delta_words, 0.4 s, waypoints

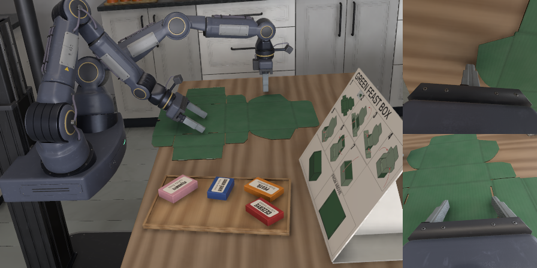R -54 682 1461, 80 60 -5, -7 0 -100, 100. L 185 676 1700, -1 100 0, -6 0 -100, 0. Base. Camera 699, -4 45 89, 100 8 0

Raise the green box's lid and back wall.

R left 2 down 13 near 1 tipleft 2 L right 4 down 1 tipaway 0 B500500500
